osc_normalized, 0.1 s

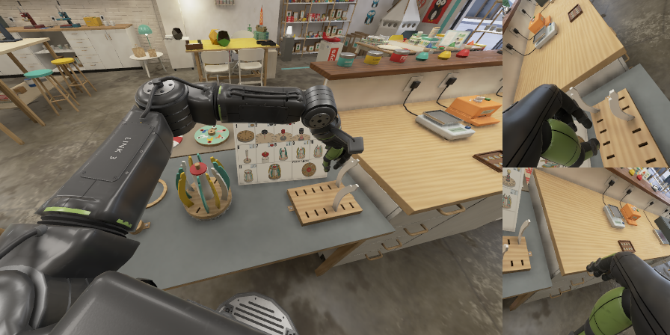R 351 -342 1196, 1 0 -100, 97 -25 1, 96, tips 15 -12 123, 21 106 124, 4 106 125, -13 107 122, -28 104 102. L 499 -103 1056, 2 0 -100, -60 80 -1, 7, tips 15 -31 124, 16 -62 126, 7 -43 74, -10 -40 66, -21 -39 59. Base. Head 17 46. Camera 100 21 1408, 67 21 -72, 30 -96 0

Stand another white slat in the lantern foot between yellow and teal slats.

[0.000, -0.002, 0.000, 0.000, 0.000, 0.000, -1.00, 0.000, 0.000, 0.000, 0.000, 0.000, 0.000, 0.000, 0.000, 0.000, 0.000, 0.000, 0.000, 0.000, 0.000, 0.000, 0.016, -0.130, -0.044, 0.003, 0.007, -0.044, 0.86, 0.000, 0.000, 0.000, 0.000, 0.000, 0.000, 0.000, 0.000, 0.000, 0.000, 0.000, 0.000, 0.000, 0.000, 0.000, 0.000, 0.000, 0.000, 0.000, 0.000]
